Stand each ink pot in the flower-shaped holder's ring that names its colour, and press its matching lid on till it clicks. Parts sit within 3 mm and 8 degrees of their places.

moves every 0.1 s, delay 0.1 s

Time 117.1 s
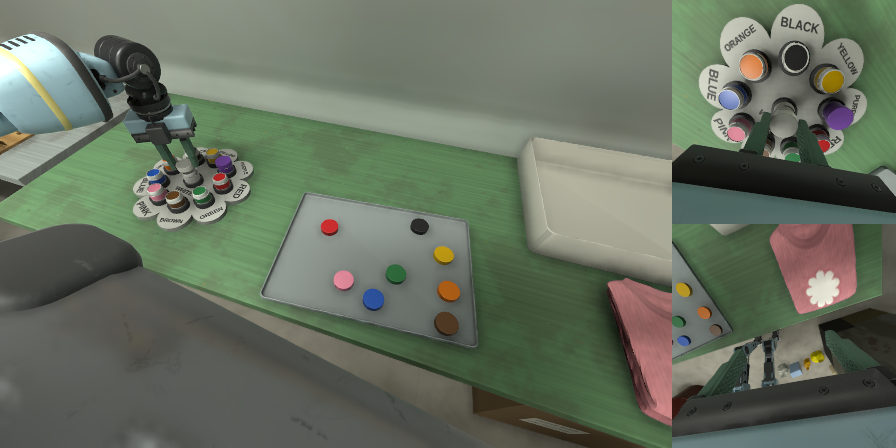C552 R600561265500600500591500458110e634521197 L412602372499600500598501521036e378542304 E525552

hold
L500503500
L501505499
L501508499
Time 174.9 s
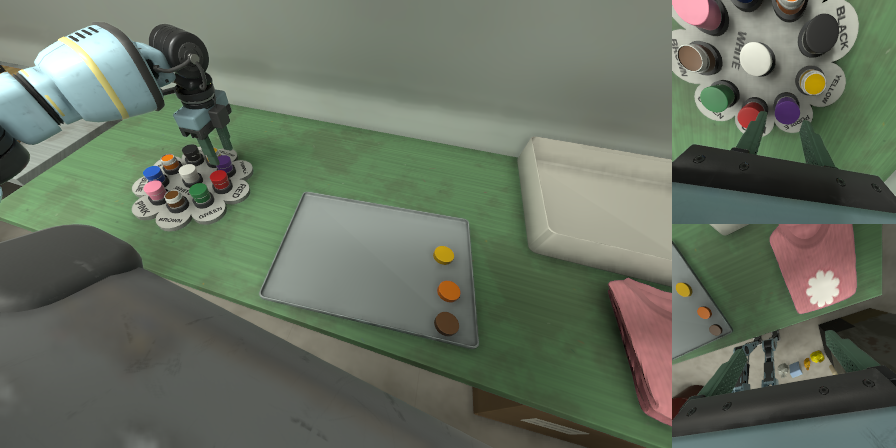C552 R600560264500600500591500458110e634521197 L432600379499600501529500596047e391545315 E525552

L549502476
L549502475500501500500
L549503475500502500500e520500511
L549503476
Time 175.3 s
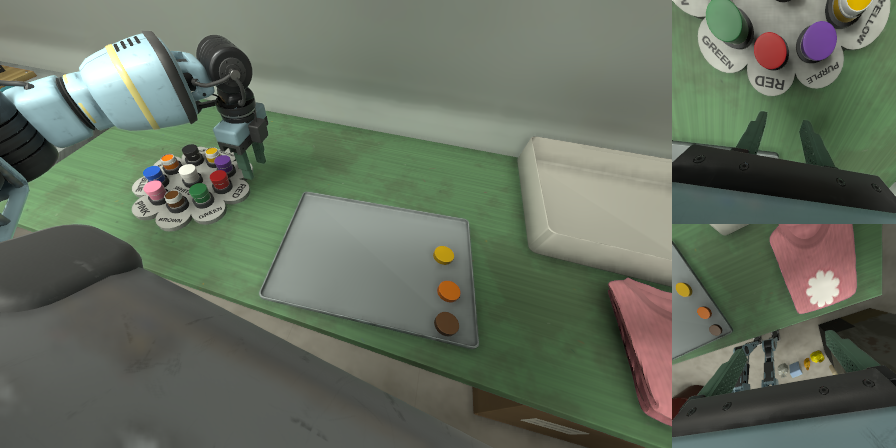C552 R600560264500600500591500458110e634521197 L456601367498600500531500595047e397546319 E525552

L550502476
L549502476500502499500
L549503476
L549503476500502500500
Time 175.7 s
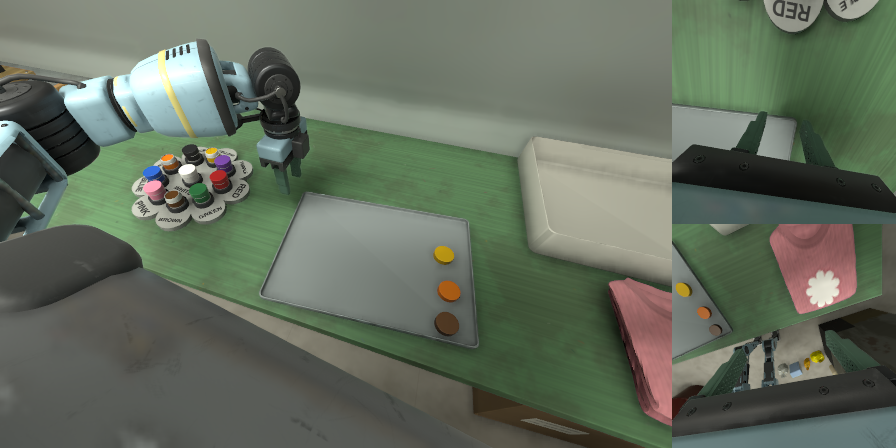C552 R600560264500600500591500458110e634521197 L477603357499600500533500594047e408547324 E525552

L549503475
L549503475499502500500e540501508
L549503476e542500506
L550502476500501500500
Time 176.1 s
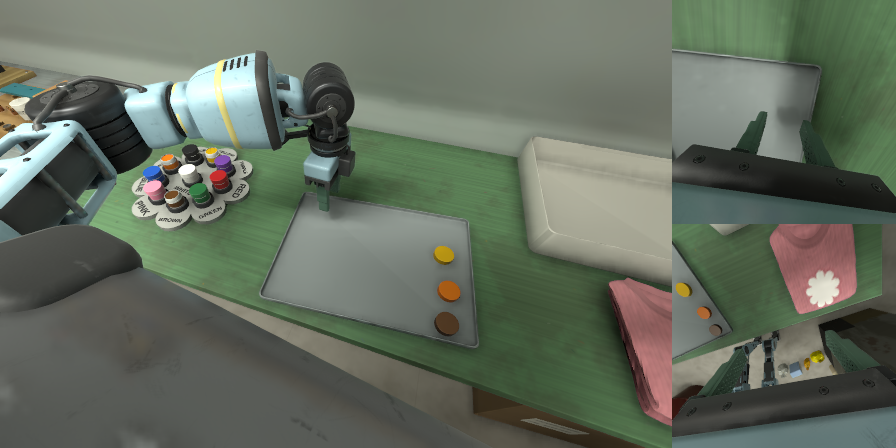C552 R600560264500600500591500458110e634521197 L496604348499600500535500594047e425549328 E525552

L549502476500501500500
L549502476500502499500
L550503475500502499500
L549503476
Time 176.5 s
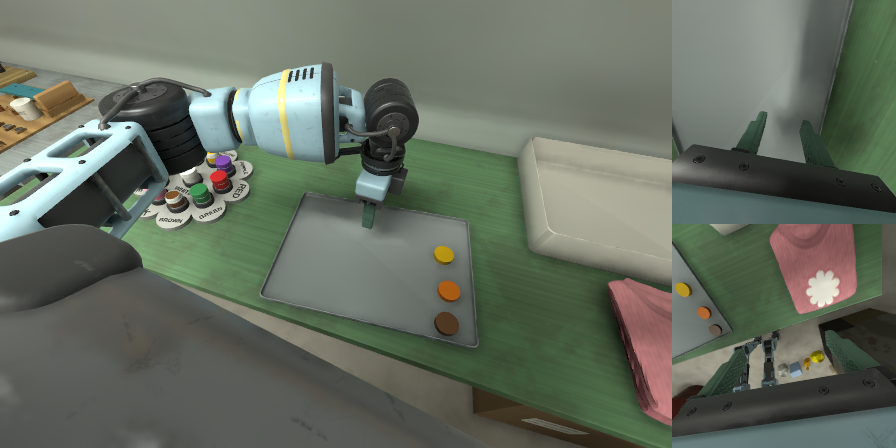C552 R600560264500600500591500458110e634521197 L520605337499600500537500593047e444550329 E525552

L548503476500502500500
L546504477
L541505480
L532507484500501499500
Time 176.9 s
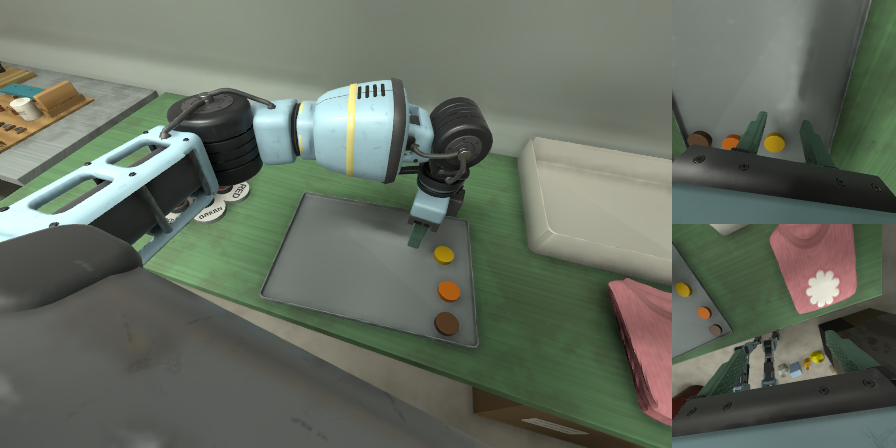C552 R600560264500600500591500458110e634521197 L538606328499600500539500592047e465551325 E525552

L524508488500502499500
L515507493
L508504497
L503502499
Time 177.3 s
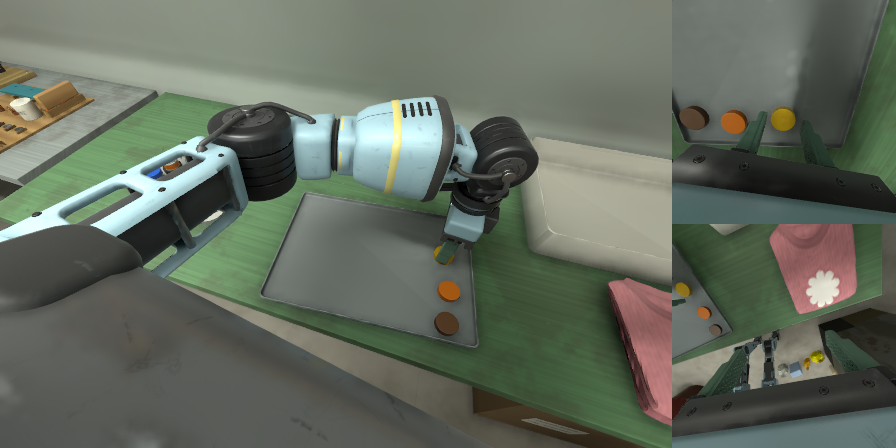C552 R600560264500600500591500458110e634521197 L552609321499600500541500591047e475552320 E525552

hold
hold
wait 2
L500503500
L500507500
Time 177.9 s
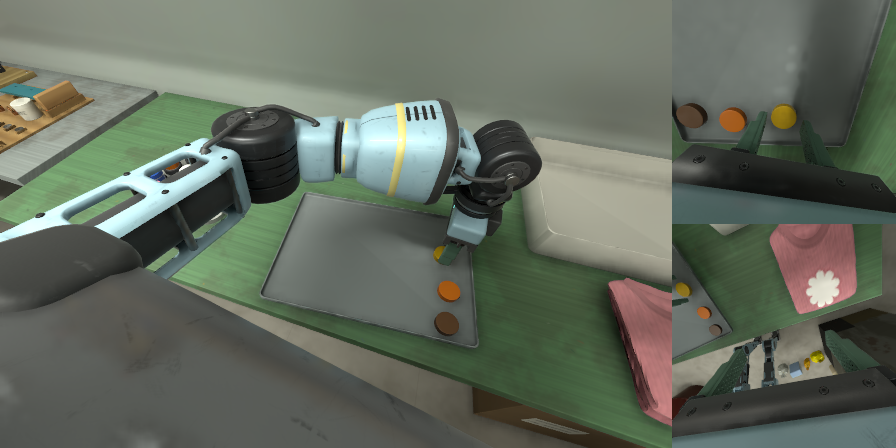C552 R600560264500600500591500458110e634521197 L553610321499600500541500591047e476553320 E525552

L500511500
L500511500
L500508500
L500504500
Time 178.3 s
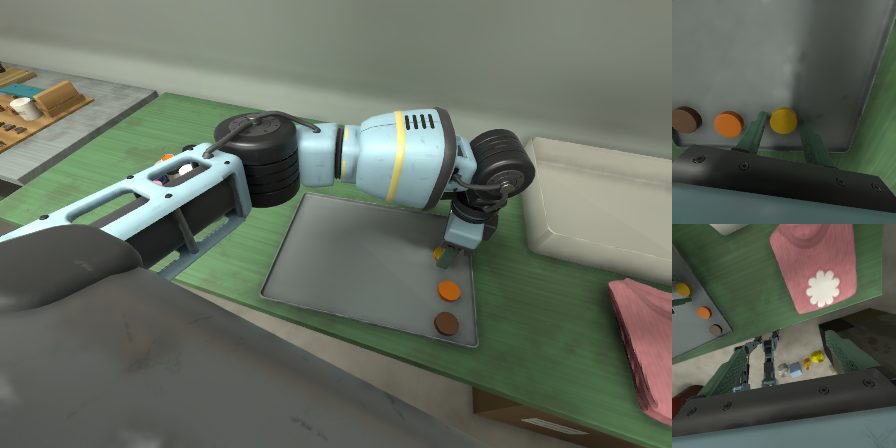C552 R600560264500600500591500458110e634521197 L552614321499600500541500591047e476555319 E525552

hold
hold
L500500500501500501483
hold
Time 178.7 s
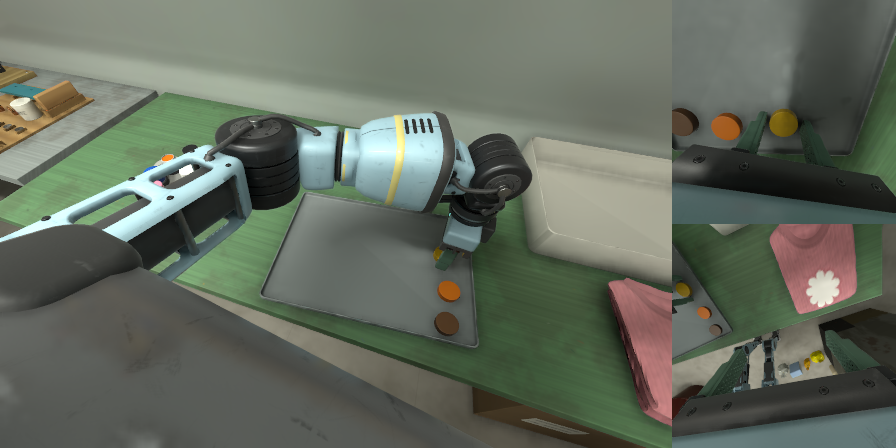C552 R600560264500600500591500458110e634521197 L553615321499600500541500591047e476555319 E525552

L500500500500500500500
hold
L500499500
L500495500500500500493
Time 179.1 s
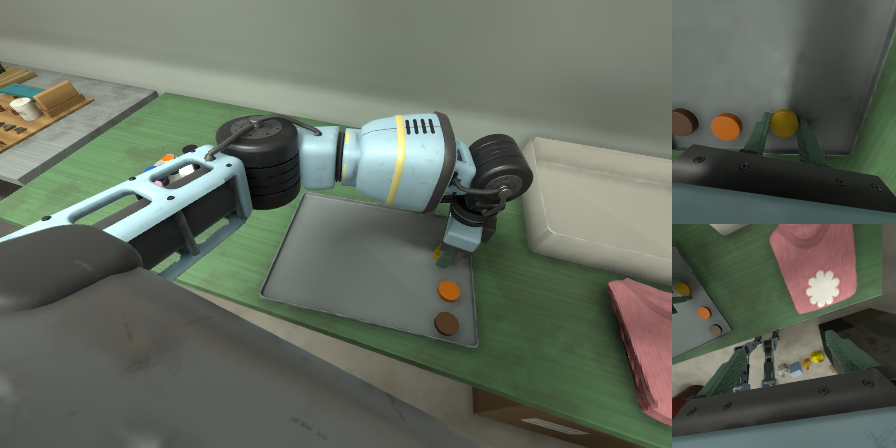C552 R600560264500600500591500458110e634521197 L552615321499600501541500591036e476555319 E525552

L498489501
L492484504500500500504
L483482509
L471486516
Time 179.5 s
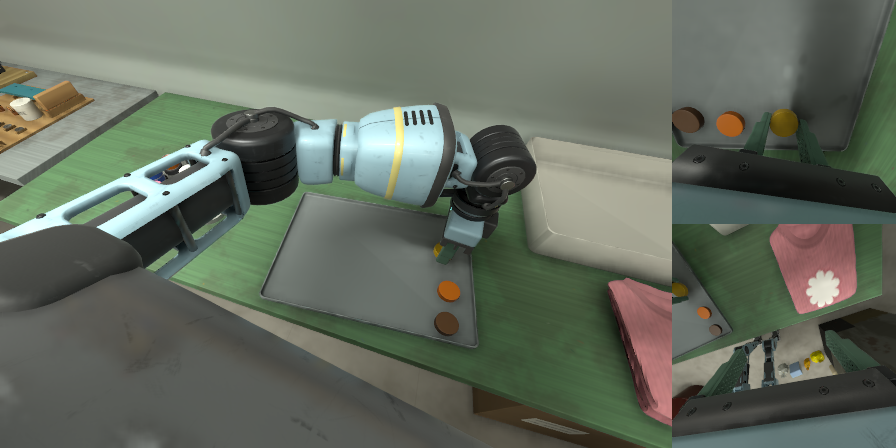C552 R600560264500600500591500458110e634521197 L552612321499600501541500591036e475553320 E525552

L461493521
L455497524
L452497526
L451497526
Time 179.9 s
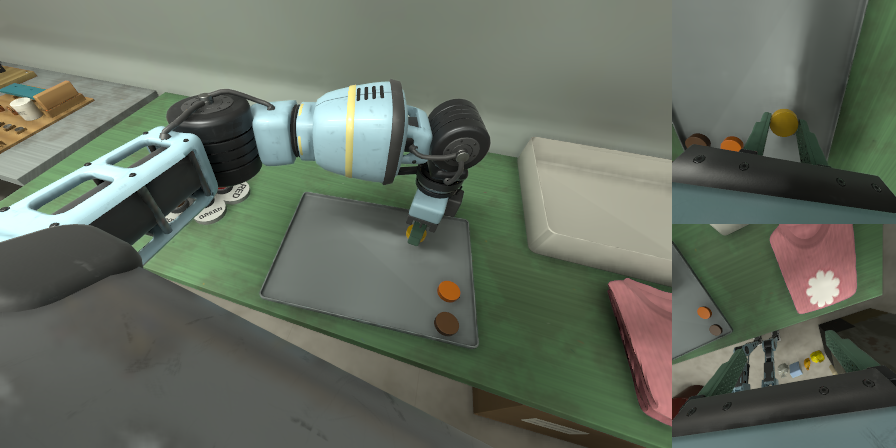C552 R600560264500600500591500458110e634521197 L538607328499600501541500591036e460551326 E525552

L452497525
L452497526
L452497526
L451497526
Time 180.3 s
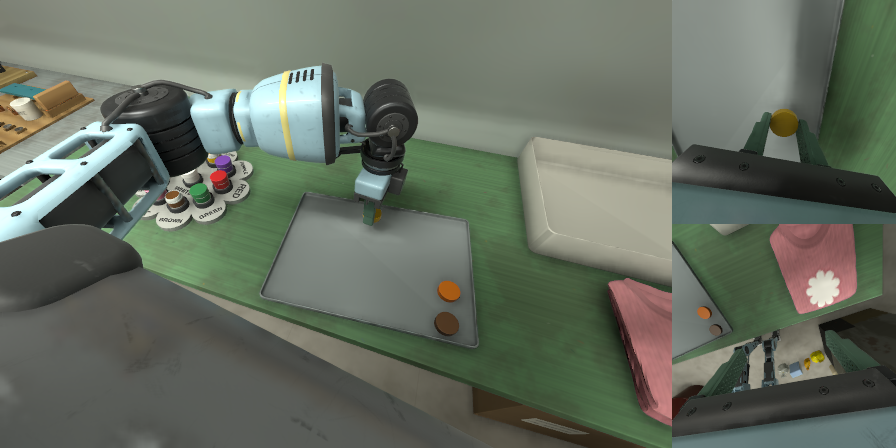C552 R600560264500600500591500458110e634521197 L518606339499600500541500591036e440550329 E525552

L452497525e459493497
L452497526
L452497526
L452496527
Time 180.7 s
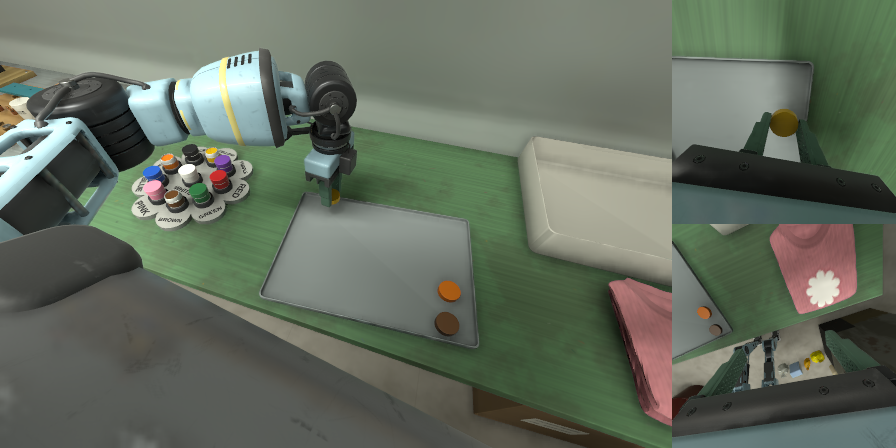C552 R600560264500600500591500458110e634521197 L494604351499600500541500591036e422548328 E525552

L453497526
L452497526
L451497526
L452496526
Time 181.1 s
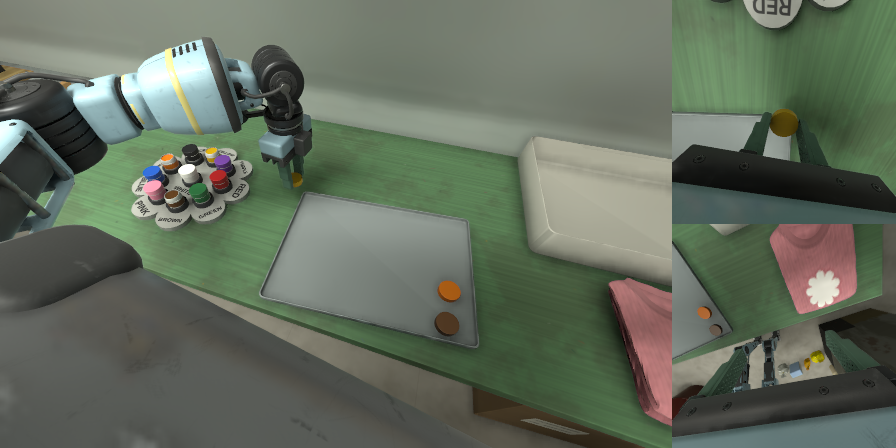C552 R600560264500600500591500458110e634521197 L473602362499600500541501591036e408547324 E525552

L452496526
L452497526e482494491
L451497526
L453496526
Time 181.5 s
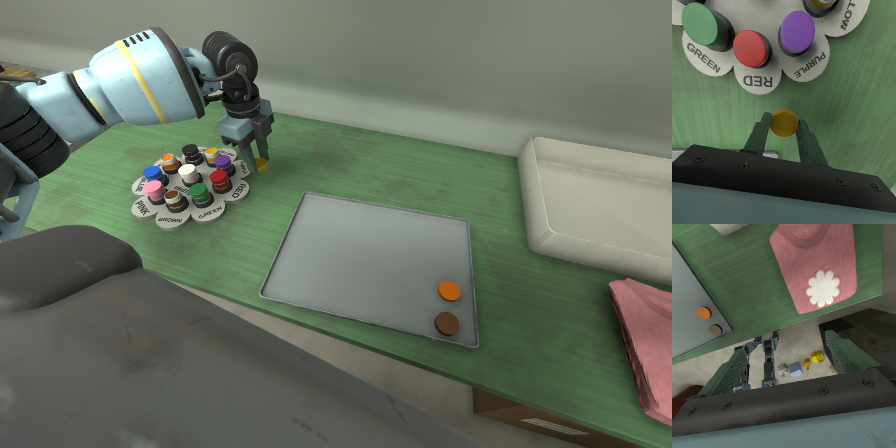C552 R600560264500600500591500458110e634521197 L452601373499600500541501591036e398545319 E525552

L453497525
L456499524
L460500521
L468503517
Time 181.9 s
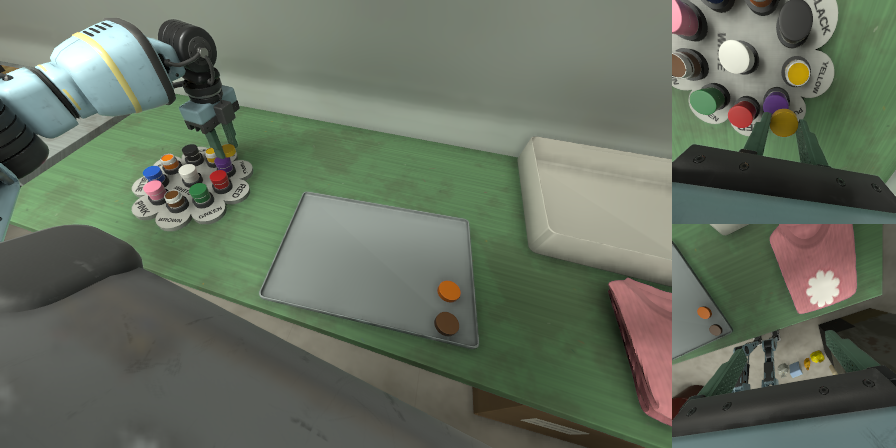C552 R600560264500600500591500458110e634521197 L432600384499600500541501591036e395544317 E525552

L476505513
L486505509
L493503505
L497502502
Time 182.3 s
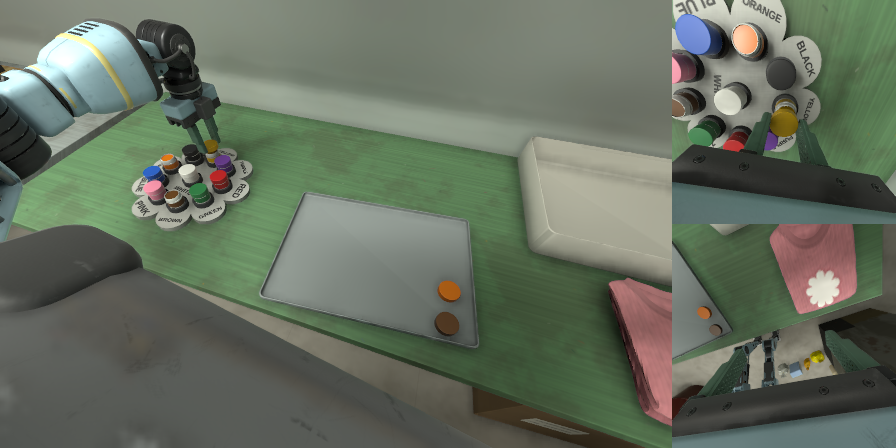C552 R600560264500600500591500458110e634521197 L421601390498600500541501591036e395545318 E525552

hold
hold
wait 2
L500502499
L501505499
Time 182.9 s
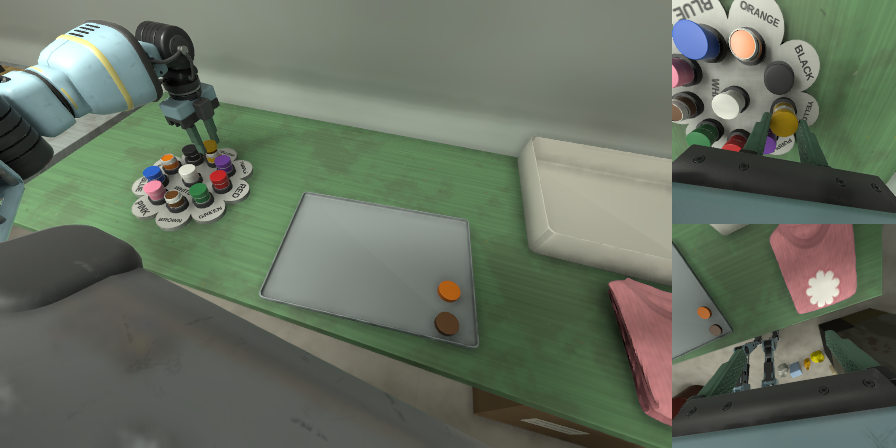C552 R600560264500600500591500458110e634521197 L420602390498600500541501591036e396545318 E525552

L501507500
L500509500
L500511500
L500512500
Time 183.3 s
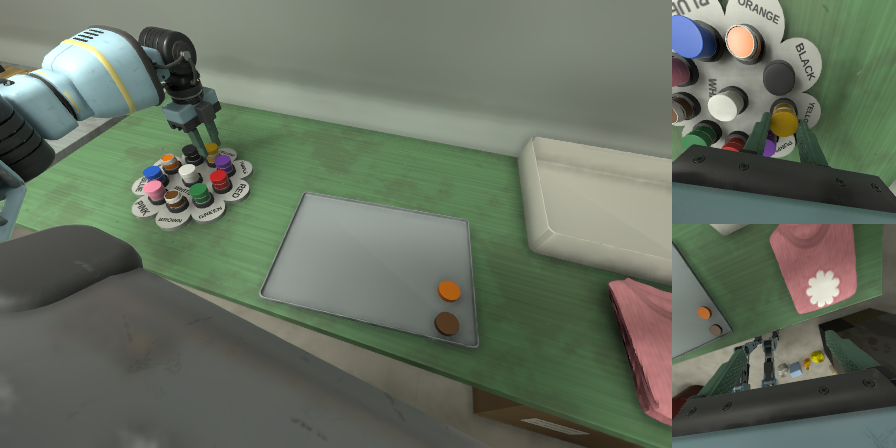C552 R600560264500600500591500458110e634521197 L420604390498600500541501591036e396546318 E525552

L500511500
L500516500
L500519500
L500520500
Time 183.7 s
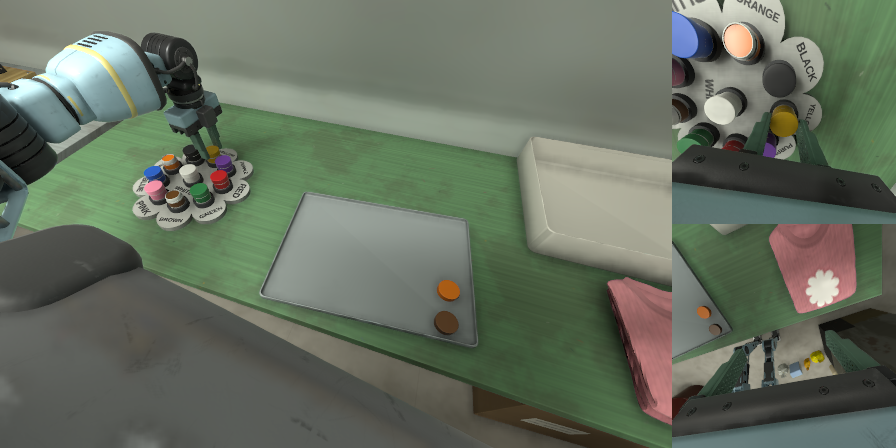C552 R600560265500600500591500458110e634521198 L420606391498600501541500591036e395547318 E525552

L500521500
L500520500
L500515500
L500509500
L500503500
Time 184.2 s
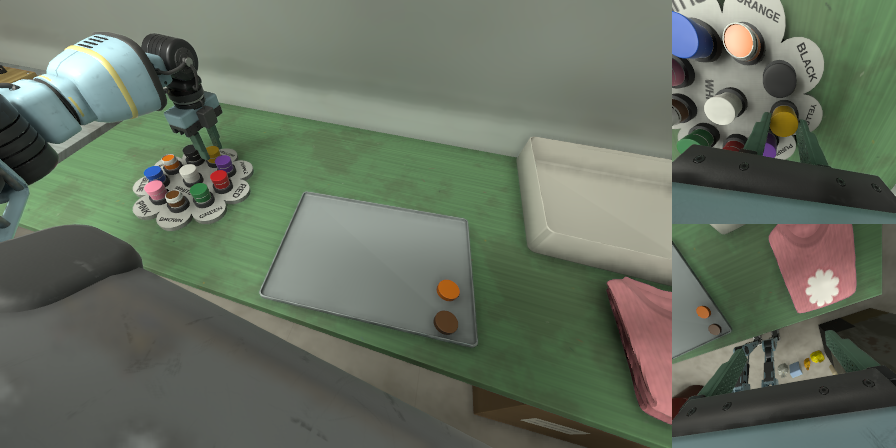C552 R600560264500600500591500458110e634521198 L420606391498600501541500591036e395547319 E525552

L500498500
L501496501
L501495501
hold
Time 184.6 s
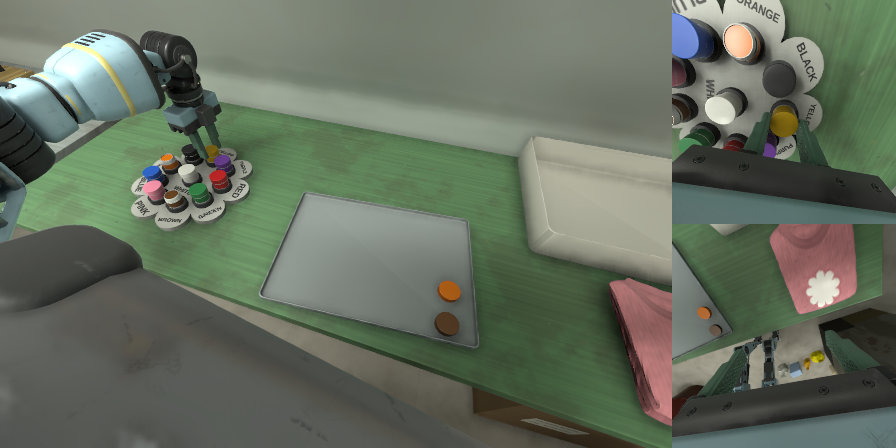C552 R600560264500600500591500458110e634521197 L420605390498600500541501591036e395547317 E525552

hold
hold
L500502500
L500504500
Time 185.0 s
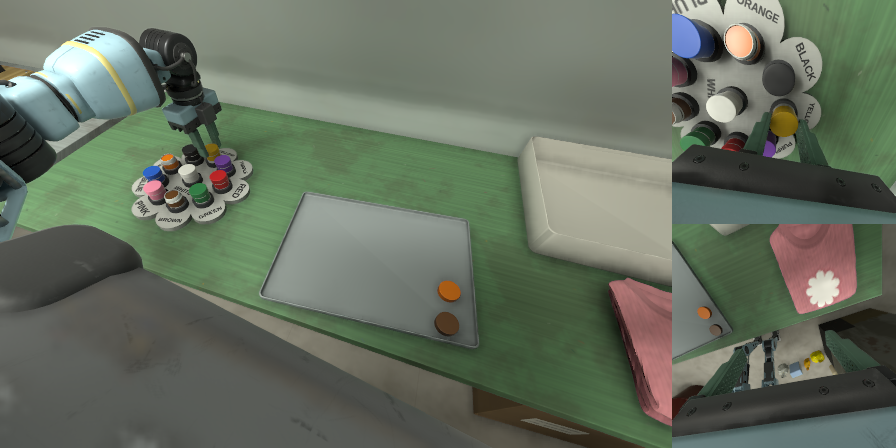C552 R600560264500600500591500458110e634521197 L420605390498600500541501591036e396546318 E525552

L500505500
L500503500500500500511
hold
hold
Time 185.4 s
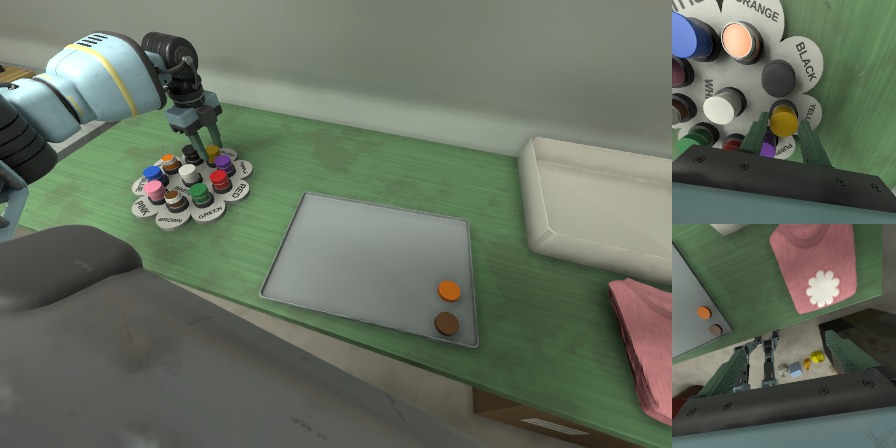C552 R600560264500600500591500458110e634521197 L420606390498600500541501591047e396547318 E525552

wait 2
L500495499
L501489498
L507484495
L515484490
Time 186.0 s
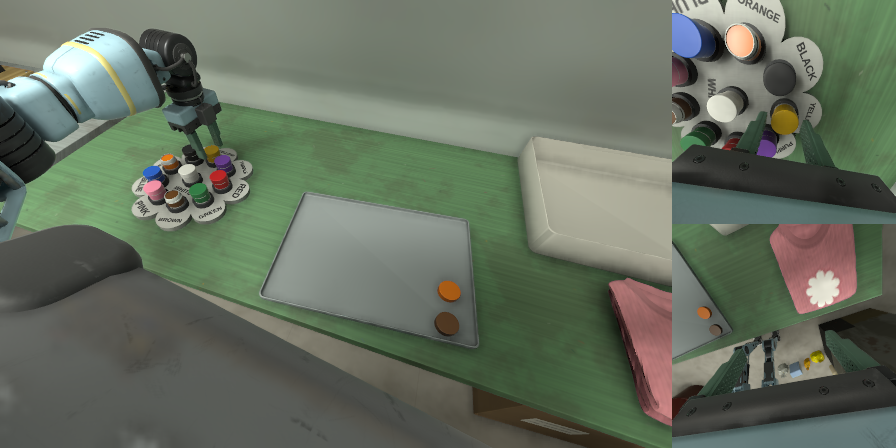C552 R600560264500600500591500458110e634521197 L421604389498600500541501591047e395546317 E525552

L526490482e494493496
L535497476
L541502471
L543504470
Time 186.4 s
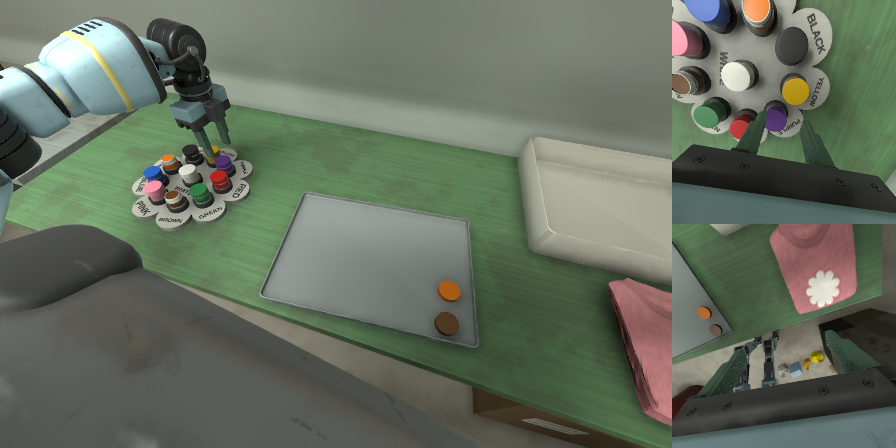C552 R600560264500600500591500458110e634521197 L431600383498600500541500591047e393544316 E525552

L544503470499499499500
L545502469
L545502469500499500500
L544503469
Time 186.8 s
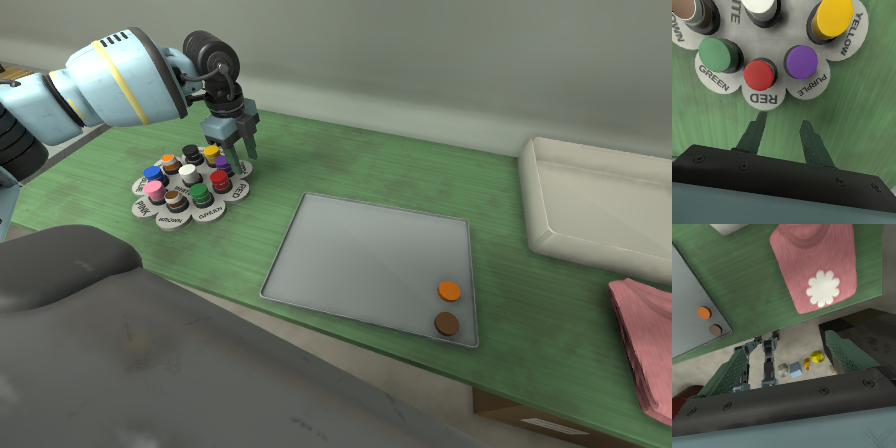C552 R600560264500600500591500458110e634521197 L447601372499600500540501592047e395545317 E525552

L543503469e516500509
L543503470
L545503470
L545503469
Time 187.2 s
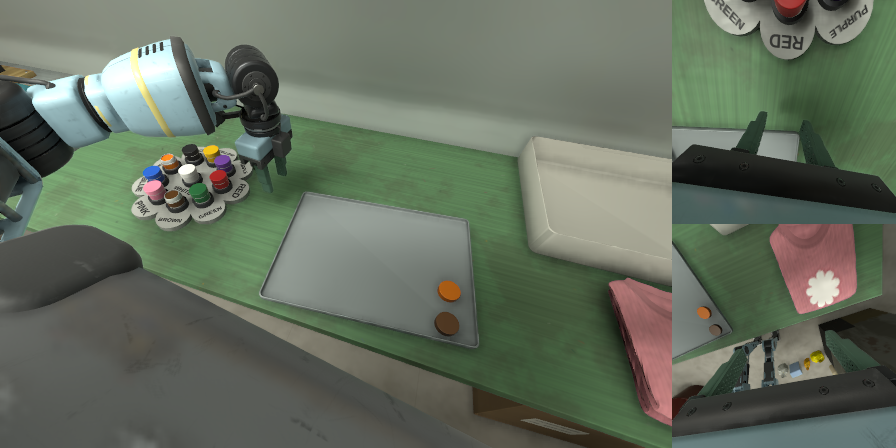C552 R600560264500600500591500458110e634521197 L469602357498600500540500592047e402546321 E525552

L544503469500499500500
L543502470
L544503470
L544503470e538501509
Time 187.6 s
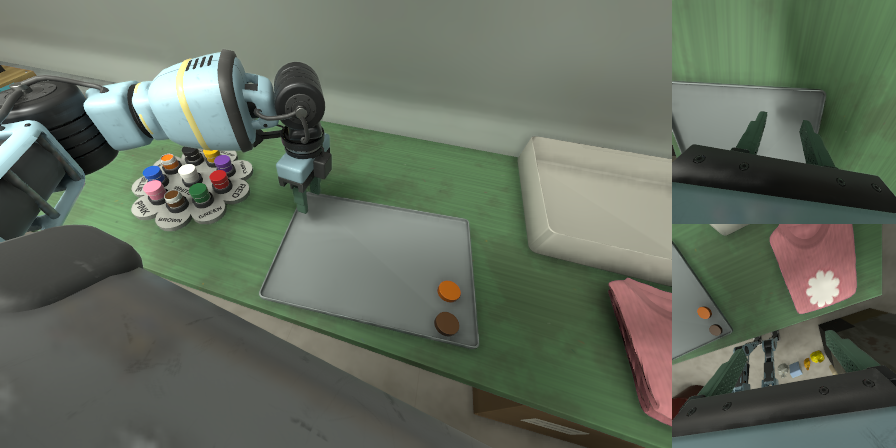C552 R600560264500600500591500458110e634521197 L488603344498600501539500592047e414548326 E525552

L544503469499499499500
L544502469
L544502470
L544502470500500500500
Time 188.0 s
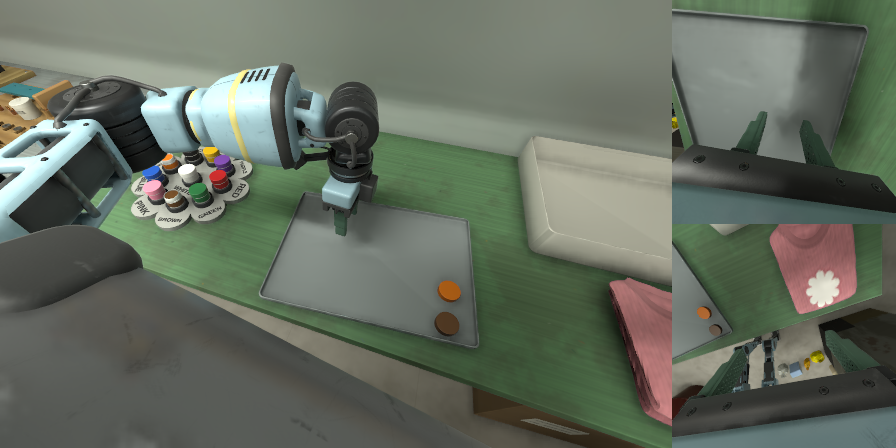C552 R600560264500600500591500458110e634521197 L507604331499600500538500593047e431549329 E525552

L543503470
L543503469500499500500
L544503470
L544503470
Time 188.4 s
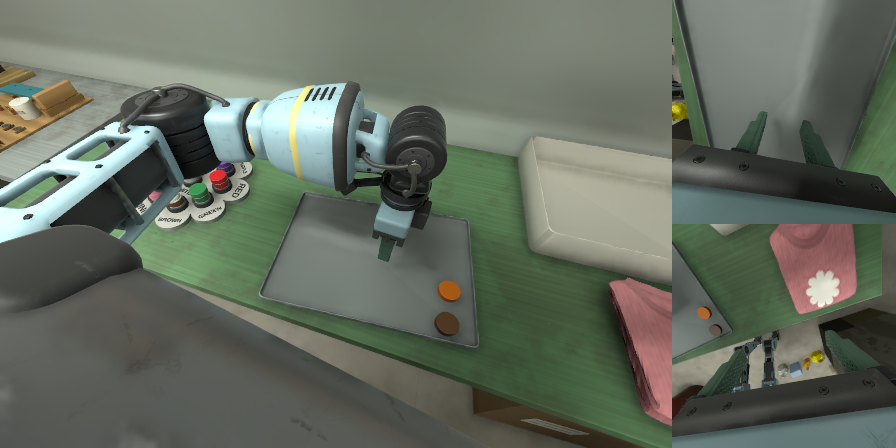C552 R600560264500600500591500458110e634521197 L526605318499600500537500593047e450551328 E525552

L540504472
L536505475
L529507480
L521508485500499499500
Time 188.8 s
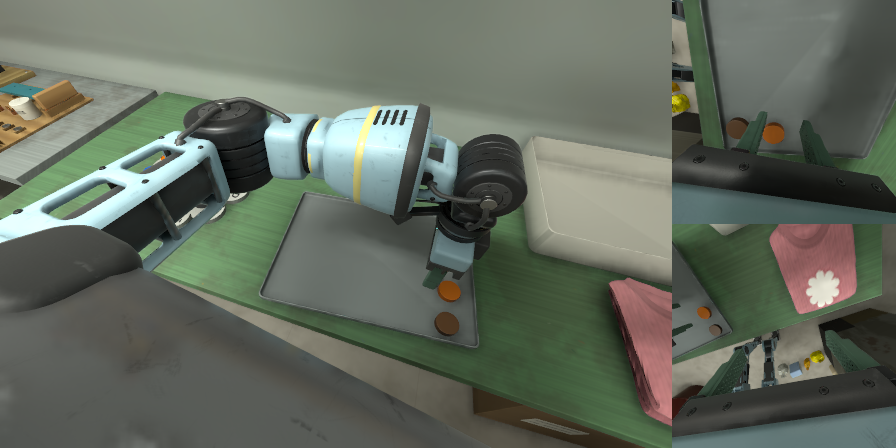C552 R600560264500600500591500458110e634521197 L543607306499600500537500593047e469552323 E525552

L513507491
L507504495
L503502498
hold
